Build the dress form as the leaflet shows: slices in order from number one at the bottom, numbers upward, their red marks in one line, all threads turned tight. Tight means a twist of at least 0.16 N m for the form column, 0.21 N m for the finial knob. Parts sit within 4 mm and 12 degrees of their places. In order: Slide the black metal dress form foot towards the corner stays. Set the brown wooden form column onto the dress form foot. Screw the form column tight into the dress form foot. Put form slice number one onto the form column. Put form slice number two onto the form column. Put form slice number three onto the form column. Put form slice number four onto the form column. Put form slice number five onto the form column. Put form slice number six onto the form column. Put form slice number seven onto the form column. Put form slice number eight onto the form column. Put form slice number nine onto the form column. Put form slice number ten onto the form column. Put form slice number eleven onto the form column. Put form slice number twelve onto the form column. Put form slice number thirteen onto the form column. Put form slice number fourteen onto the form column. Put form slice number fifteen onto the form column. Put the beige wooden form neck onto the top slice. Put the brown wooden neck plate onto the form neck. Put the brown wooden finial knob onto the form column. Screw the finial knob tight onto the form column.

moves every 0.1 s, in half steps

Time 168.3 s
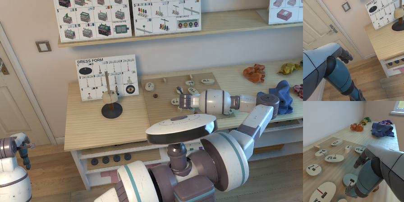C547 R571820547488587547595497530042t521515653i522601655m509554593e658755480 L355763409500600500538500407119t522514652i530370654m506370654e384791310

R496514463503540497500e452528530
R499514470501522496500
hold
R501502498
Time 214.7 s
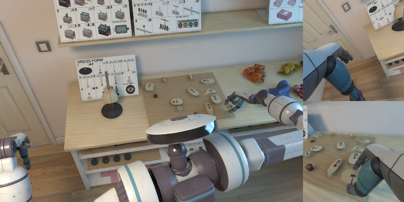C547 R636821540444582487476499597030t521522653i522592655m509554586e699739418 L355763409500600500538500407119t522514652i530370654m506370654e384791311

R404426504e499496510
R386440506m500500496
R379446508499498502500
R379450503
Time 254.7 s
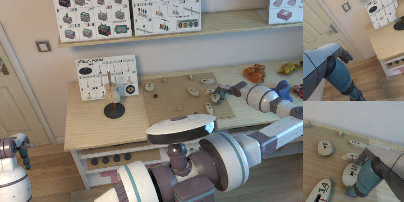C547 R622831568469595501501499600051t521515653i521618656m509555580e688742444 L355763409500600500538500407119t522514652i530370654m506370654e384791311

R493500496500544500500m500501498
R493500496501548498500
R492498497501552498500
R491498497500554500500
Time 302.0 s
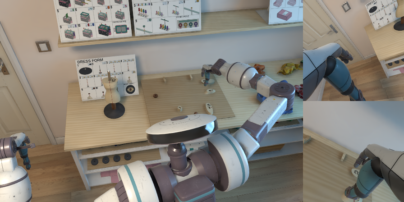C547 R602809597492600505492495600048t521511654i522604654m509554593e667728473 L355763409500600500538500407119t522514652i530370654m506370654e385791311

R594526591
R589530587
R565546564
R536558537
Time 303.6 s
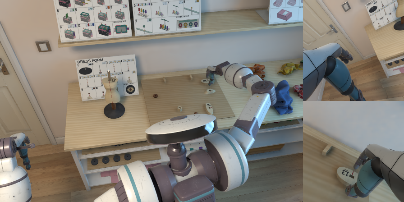C547 R614830618491599505492494600039t521517654i521597654m509554593e652738486 L355763409500600500538500407119t522514652i530370654m506370654e384791311

R498510499t500504500i500495500
Rt500504500i500495500
Rt500504500i500495500
R500500500500498500500t500504500i500495500
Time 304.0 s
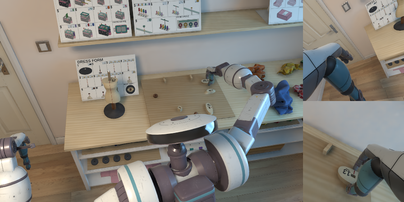C547 R614831618491599505492494599031t521521654i522591655m509554593e652738486 L355763409500600500538500407119t522514652i530370654m506370654e384791311

Rt500504500i500495500
Rt500501500i500499500
R500500500t501506499i501494499m500500498
Rt501513498i502488498m500499496
Rt501517497i502484497
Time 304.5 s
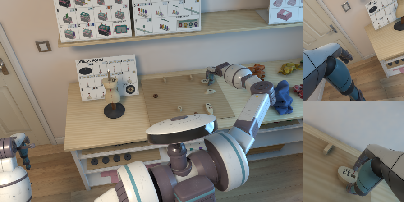C547 R614831618491599505491494599027t521524653i522589655m509554591e652738486 L355763409500600500538500407119t522514652i530370654m506370654e384791311

Rm500500496
Rt501518496i502483496m500500496
Rt501518497m500500496
Rm500500496
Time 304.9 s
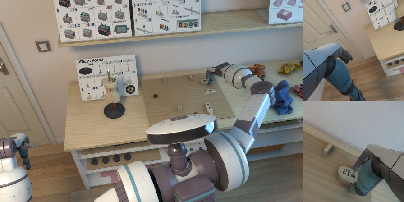C547 R614831618491599505491494599026t521525653i522588655m509554586e652738486 L355763409500600500538500407119t522514652i530370654m506370654e384791311

R501500503m500500496
hold
Rm500500496
hold
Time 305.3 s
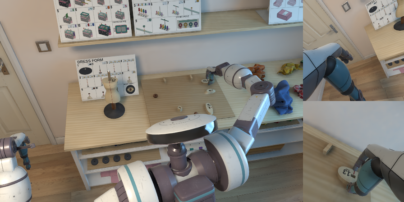C547 R614831618491599505491494599026t521525653i522588655m509554581e652739486 L355763409500600500538500407119t522514652i530370654m506370654e384791311

hold
R498502499500518500500m500502499e500496500
R498500499500536500500
R499500497500546500500
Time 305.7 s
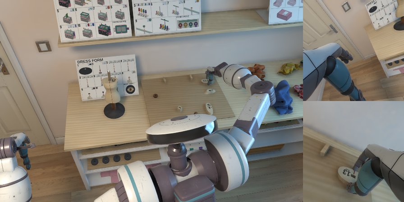C547 R614831618492599506503494600027t521525653i522588655m509556579e652737486 L355763409500600500538500407119t522514652i530370654m506370654e384791311

R498500499501550498500
R497498501501552498500
R497498501501554498500
R500498500501554498500
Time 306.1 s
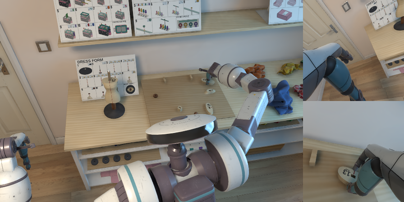C547 R614831618494599509539494592027t521525653i522588655m509556579e648736489 L355763409500600500538500407119t522514652i530370654m506370654e384791311

R498500499501554498500
R500500500501554498500e453498526
R498500499501554498500
R498500499499554497500
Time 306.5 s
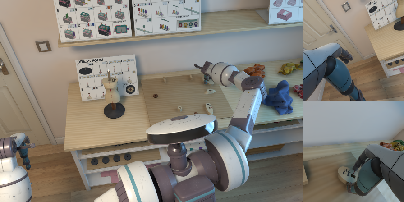C547 R614830618497599511571494570027t521525653i522588655m509556579e640736494 L355763409500600500538500407119t522514652i530370654m506370654e384791311

R498502499499554497500
R496500501499552497500e430510531
R498502499499548497500
R498500499499532497500
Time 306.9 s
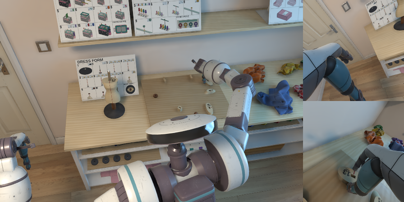C547 R614831618502599511592494540027t521525653i522588655m509556579e627738499 L355763409500600500538500407119t522514652i530370654m506370654e384791311

hold
R501500498
Rt503517497
Rt502515497i502486497
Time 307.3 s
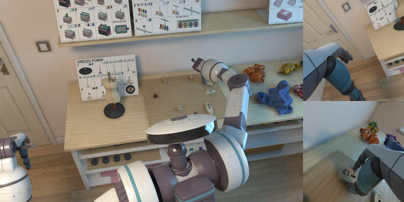C547 R614831618503599510594494534027t521525653i522588655m509556579e625739500 L355763409500600500538500407119t522514652i530370654m506370654e384791311

Rt501506499i501494499
R500502500t499500500i500501500
Rt499500500
R500496500t500499500
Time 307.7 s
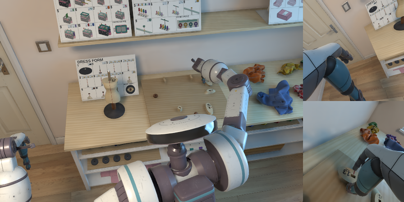C547 R614831618503599510594494534030t521523653i522590655m509556579e624739500 L355763409500600500538500407119t522514652i530370654m506370654e384791311

R501474496500496500500t500499500i500501500
R505450491502490501500t500498500i500502500
R508448490504466506500t500495500i499506500m500499503e579458465
R508470488506440508500t500492500i499509500m500499507e603466450
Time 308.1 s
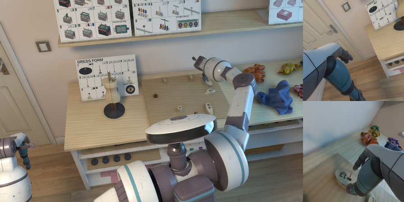C547 R614823617501599512589494544033t521521653i522592655m509556580e633734497 L355763409500600500538500407119t522514652i530370654m506370654e384791311

R508486488505424510500t500491500i499511500m500500507e611482440
R507492492504420512500t500490500i500511500m500500508
R508494496504424512500t500490500i500511500m500500507
R507494498504430514500t500489500i500511500m500499505
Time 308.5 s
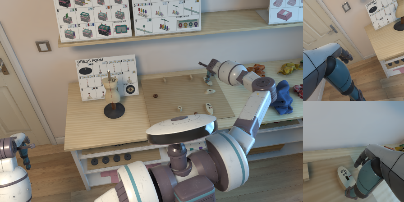C547 R615821615489599512554496584051t521509653i521606655m509555590e653732485 L355763409500600500538500407119t522514652i530370654m506370654e384791311

R505494497502438513500t500489500i500511500m500500503e546510465
R509494499502448511500t500489500i500511500
R508494503501454509500t501489500i501510500
R507494504501456509500t501490499i501509499
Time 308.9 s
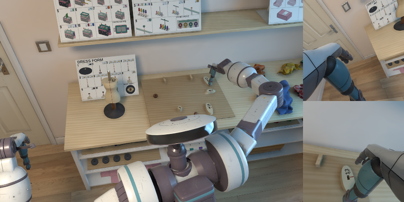C547 R616819614479598506517498599074t521495654i521622655m509555593e659735480 L355763409500600500538500407119t522514652i530370654m506370654e384791311

R507498504499458510500i500505499
R509500505497458509500e492550504
R508502507497458508500e481558513
R511506510497458508500e466560520
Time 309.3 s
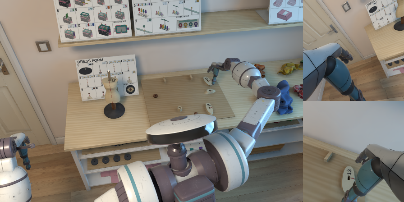C547 R617819615474596497486499599082t522489653i521627654m509555593e658743481 L355763409500600500538500407119t522514652i530370654m506370654e384791311

R516512520498464506500e444556536
R522520529498470506500
R516520522499482504500
R506512508499492502500
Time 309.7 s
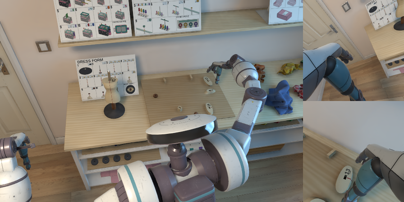C547 R621822619471595490465499594082t522489653i521627654m509555593e644753490 L355763409500600500538500407119t522514652i530370654m506370654e384791311

hold
hold
hold
hold
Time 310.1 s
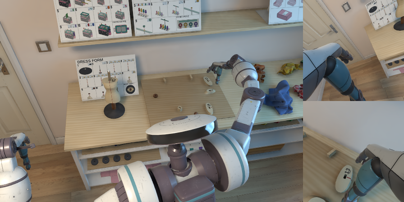C547 R621822619471595490464499593082t522489653i521627654m509555593e643754490 L355763409500600500538500407119t522514652i530370654m506370654e384791311

R499502502
hold
R500500500
hold
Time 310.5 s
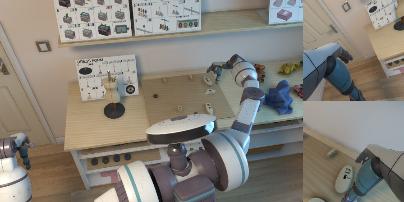C547 R621822619471595490464499593082t522489653i521627654m509555593e643754490 L355763409500600500538500407119t522514652i530370654m506370654e384791311

hold
R484518499
R467534497
R465540497
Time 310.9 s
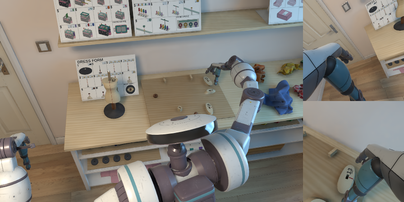C547 R619824619471595490464499593082t522489653i521627654m509555593e643755490 L355763409500600500538500407119t522514652i530370654m506370654e384791311

R475534498
R486524497
R494514498
hold
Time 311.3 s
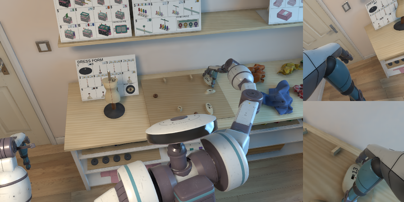C547 R614831618471595490464499593082t522489653i521627654m509555593e642758490 L355763409500600500538500407119t522514652i530370654m506370654e384791311

hold
hold
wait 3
R501498498
hold
